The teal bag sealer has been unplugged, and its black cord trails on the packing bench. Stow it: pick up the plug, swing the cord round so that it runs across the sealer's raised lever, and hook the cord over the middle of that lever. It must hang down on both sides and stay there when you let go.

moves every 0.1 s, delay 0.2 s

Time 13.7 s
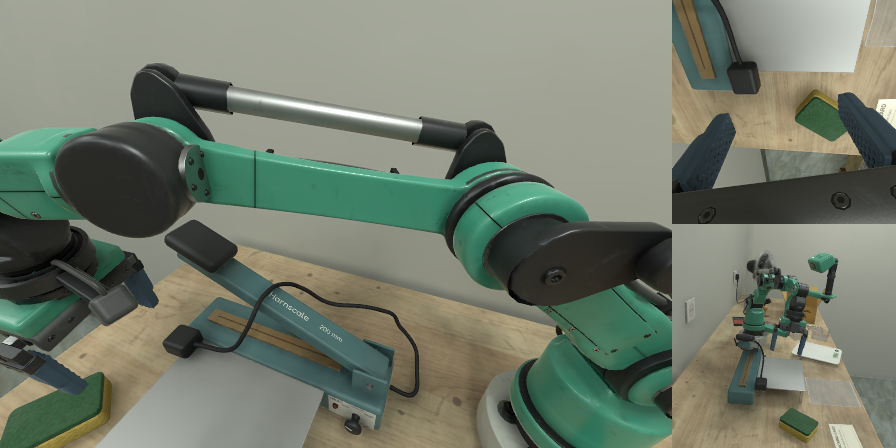C532 R447562288489598517479514403076

hold
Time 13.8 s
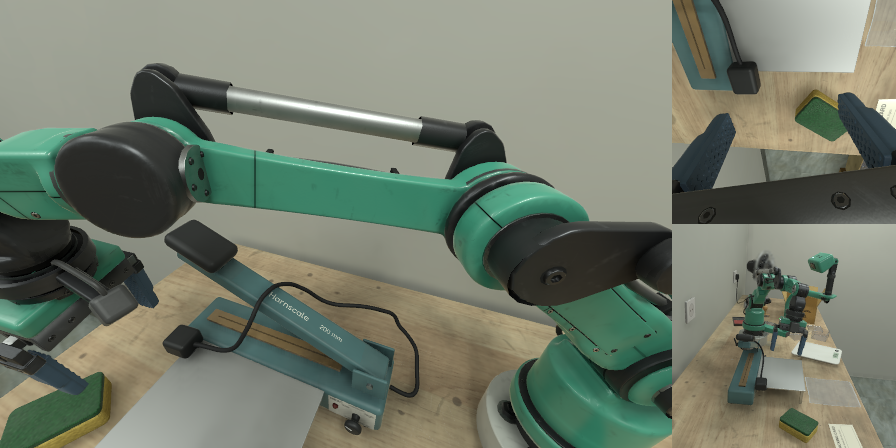C532 R447562288489598517479514403076

done
